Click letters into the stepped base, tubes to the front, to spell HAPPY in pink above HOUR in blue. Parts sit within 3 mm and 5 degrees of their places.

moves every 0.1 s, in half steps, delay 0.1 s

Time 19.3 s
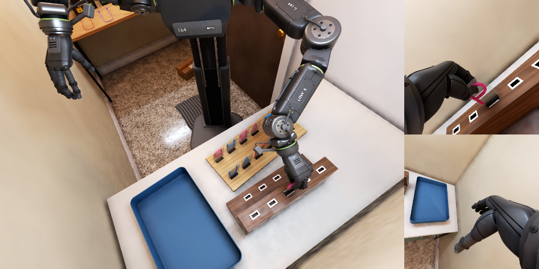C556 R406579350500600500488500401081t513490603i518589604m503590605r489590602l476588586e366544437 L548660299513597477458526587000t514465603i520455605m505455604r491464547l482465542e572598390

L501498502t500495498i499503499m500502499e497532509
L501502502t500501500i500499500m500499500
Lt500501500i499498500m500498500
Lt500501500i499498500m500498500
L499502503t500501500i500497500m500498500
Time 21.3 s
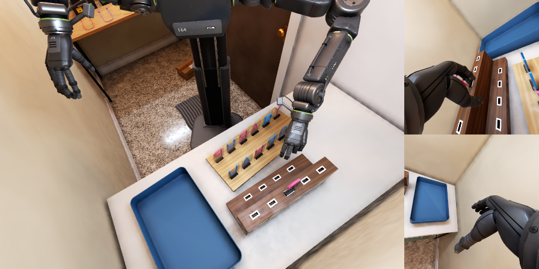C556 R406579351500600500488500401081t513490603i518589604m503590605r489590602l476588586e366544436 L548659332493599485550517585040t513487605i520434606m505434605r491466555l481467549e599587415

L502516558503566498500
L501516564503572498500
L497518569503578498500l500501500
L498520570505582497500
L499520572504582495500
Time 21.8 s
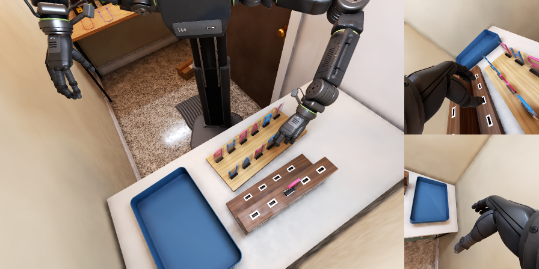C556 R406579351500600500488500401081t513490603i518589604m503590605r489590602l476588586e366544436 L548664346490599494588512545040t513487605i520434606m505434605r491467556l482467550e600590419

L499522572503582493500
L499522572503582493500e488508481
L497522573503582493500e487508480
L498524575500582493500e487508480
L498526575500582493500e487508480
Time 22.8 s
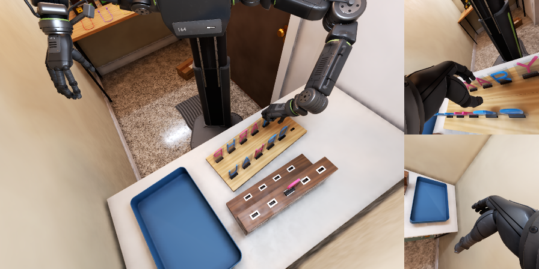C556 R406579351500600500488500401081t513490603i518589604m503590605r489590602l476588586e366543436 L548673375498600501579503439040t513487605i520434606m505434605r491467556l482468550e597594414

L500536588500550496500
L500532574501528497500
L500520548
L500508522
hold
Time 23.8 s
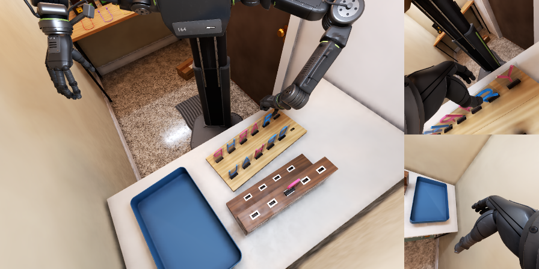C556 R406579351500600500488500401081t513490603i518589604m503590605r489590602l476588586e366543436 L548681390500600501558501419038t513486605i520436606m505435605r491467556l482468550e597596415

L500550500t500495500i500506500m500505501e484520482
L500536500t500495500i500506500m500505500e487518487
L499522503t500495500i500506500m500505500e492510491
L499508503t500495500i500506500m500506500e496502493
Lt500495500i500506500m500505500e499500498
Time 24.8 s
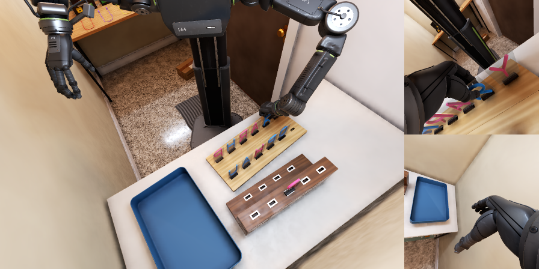C556 R406579351500600500488500401081t513490603i518589604m503590605r489590602l476588586e366543436 L548690390500600501558501419004t513470605i521455606m505452606r491467556l482468550e595599413

L499494503m500505500
L501472502t500497499i500504499m500501500
L501444497500498500500t502478491i497512495m499507495r500499498l500500499
L500412486500492500500t506462478i494520490m499516489r500500497l501500498
L498396471500482500500t509454465i490525485m498521484
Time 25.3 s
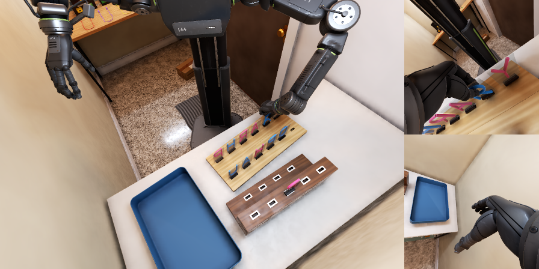C556 R406579351500600500488500401081t513490603i518589604m503590605r489590602l476588586e366543436 L548685389500600501559501419000t512468604i521458606m505455605r491466555l482467549e597596415

L494400457501462502500r500500498l501499498
L490416447502444503500t510457466i490526484m499522484r500500498l501500498
L484434441502430503500r500500498
L483448437502424503500t510458467r500500498l500500498
L481458436502422503500
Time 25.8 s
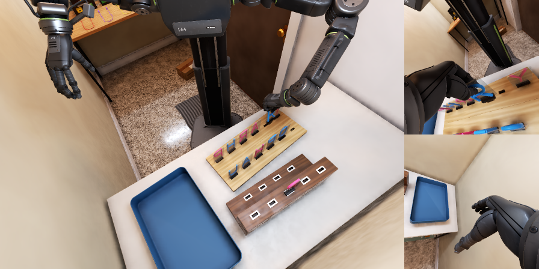C556 R406579351500600500488500401081t513490603i518589604m503590605r489590602l476588586e366543436 L546666378498600501586502448000t511466604i521458606m505455605r492467551l483467546e600590419

L479466435502420506500r500500498l500500498
L476472432502420506500e503490505
L475476431500420504500r500499498l500499498e500488496
L473482429499420506500
L472486427498420504500
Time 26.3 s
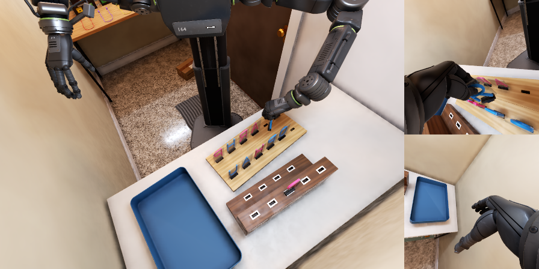C556 R406579351500600500488500401081t513490603i518589604m503590605r489590602l476588586e366543436 L542660365495600501600505498000t511466604i521458606m505455605r492466549l482467544e601588420

L471492428498422504500
L471494428498422504500r500499499l500499499
L469498430495422503500
L469500430495420503500
L466502432493420504500
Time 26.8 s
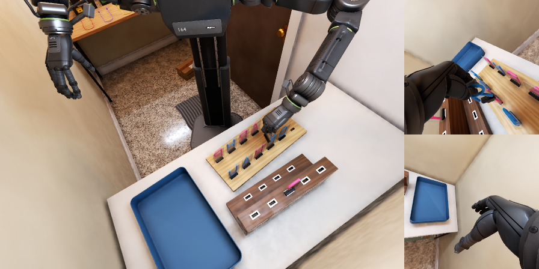C556 R406579351500600500488500401081t513490603i518589604m503590605r489590602l476588586e366543436 L536659349494600497584507553000t511466604i521458606m505455605r492465548l482465543e599588416

L465504430493422504500t511458467i490526483r500499499
L463508431493422504500
L465510430492422503500
L466514429491420501500
L466516429491418501500e434554438
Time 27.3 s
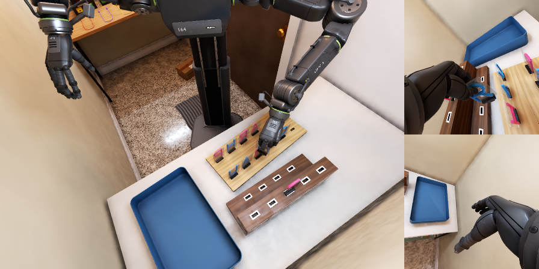C556 R406579351500600500488500401081t513490603i518589604m503590605r489590602l476588586e366543436 L529661334495599491542510590000t512466604i521458606m505455605r492464547l482465542e592595406

L465518430493418500500
L466520432493420500500
L464522433493420497500
L464528433493422497500
L462536427495426496500
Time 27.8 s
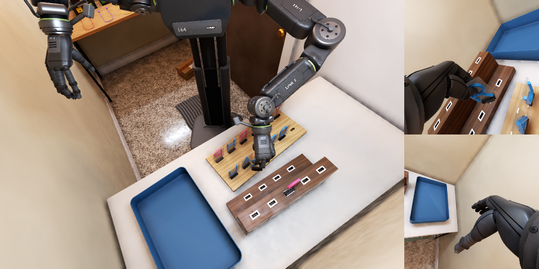C556 R406579351500600500488500401081t513490603i518589604m503590605r489590602l476588586e366543436 L522665318501599486485514598000t512466604i521458606m505455605r492464547l482465542e573605393

L460544423495434496500e349540443
L462554429495454496500e356536457
L468556442i490527482m498523483e380526472
L481542467
L491522487499498498500
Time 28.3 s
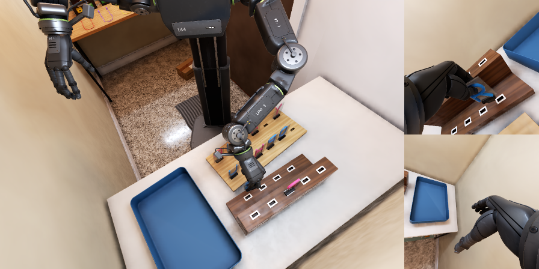C556 R406579350500600500488500401081t513490603i518589604m503590605r489590602l476588586e366543437 L515676303508599485451517586000t512466604i521458606m505455605r492464547l482465542e548612384

hold
hold
hold
hold
hold
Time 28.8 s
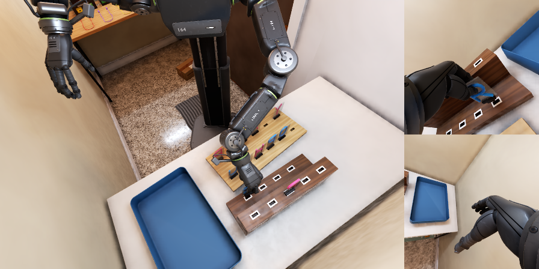C556 R406579351500600500488500401081t513490603i518589604m503590605r489590602l476588586e366543437 L514677302509599485451517586000t512466604i521458606m505455605r492464547l482465542e546613384

L503508501498488504500
L504516500495476508500
L503522501495476508500
L503522501
L501516502
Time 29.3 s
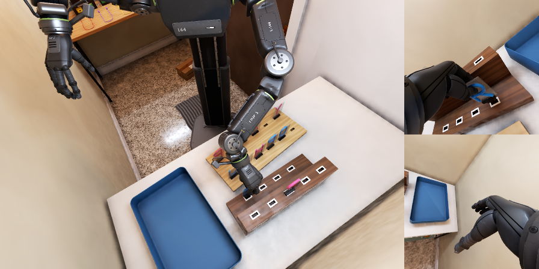C556 R406579351500600500488500401081t513490603i518589604m503590605r489590602l476588586e366543437 L514680302507599484442517580000t512466604i521458606m505455605r492464547l482465542e541615384

L501512502
L501508502
L502508503
L502508503
L502508503
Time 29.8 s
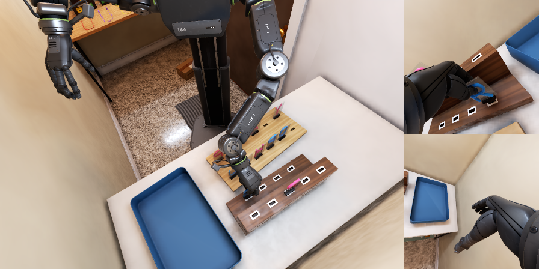C556 R406579351500600500488500401081t513490603i518589604m503590605r489590602l476588586e366543437 L514683302507598484441517579000t512466604i521458606m505455605r492464547l482465542e540616385

hold
hold
Lt512458467i490528482
hold
hold
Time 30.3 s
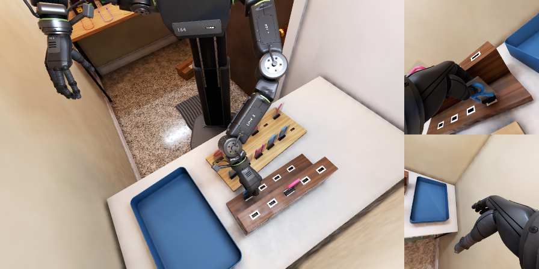C556 R406579351500600500488500401081t513490603i518589604m503590605r489590602l476588586e366543437 L514684302507598484441517579000t513466604i521458606m505455605r492464547l482465542e539616385

hold
hold
L502498503
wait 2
L502514503
L502530503
L502538503
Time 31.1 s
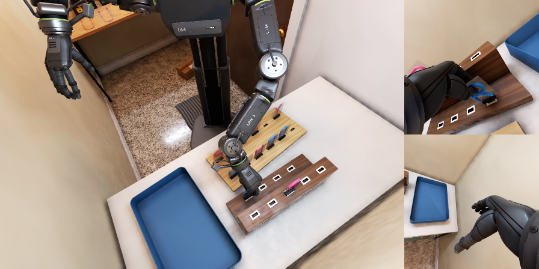C556 R406579351500600500488500401081t513490603i518589604m503590605r489590602l476588586e366543437 L515686302507599484441517579000t513466604i521457606m505455605r492464547l482465542e538617385

L500534504
L503534505
L504530502t508458467i490526484m498521485
L504520502
L504510502
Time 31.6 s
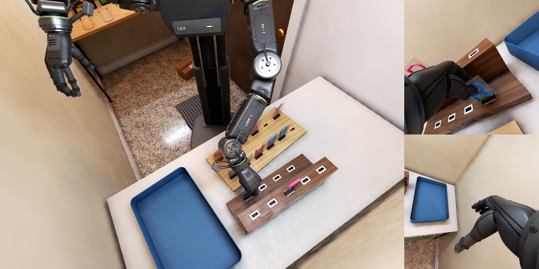C556 R406578352500600500488500401081t513490603i518589604m503590605r489590602l476588586e366543436 L514687302507598483441518579000t512465603i521457606m505455604r492464547l482465542e536618386

L504500502
L504490502
L504490502
hold
hold
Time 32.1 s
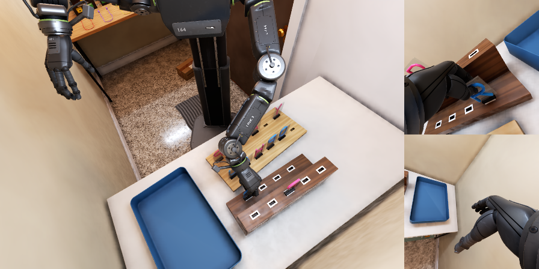C556 R406579350500600501488501401081t513490603i518589604m503590605r489590602l476588586e366544436 L514687302507599484441517579000t512466604i521457606m505455604r492464547l482465542e538618386

hold
hold
hold
R529500515 L502496503t503475488i495514494m499512494
R558502527 L502498503t499500500i500501500m500501500
R594506542 Lt500501500i500499500m500499500
